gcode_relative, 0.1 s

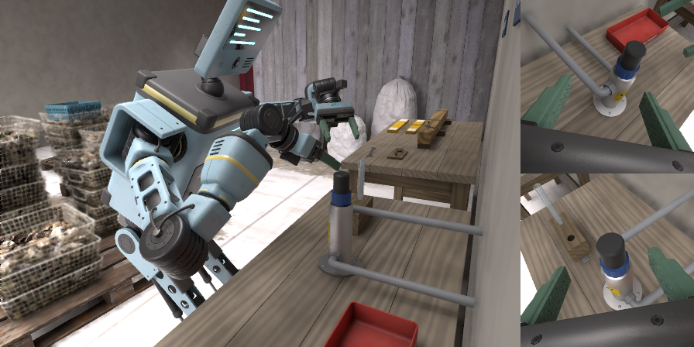R 483 -111 319, 50 65 -58, 81 -59 3, 85. L 501 86 342, 39 -72 -57, -88 -47 -1, 75. Base. Camera 659 -931 566, -37 88 -31, 93 37 -5

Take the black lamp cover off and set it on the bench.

T1 G91 G1 X3.7 Y4.0 Z-8.7 A0.0 B0.4 C-0.1 S82.1
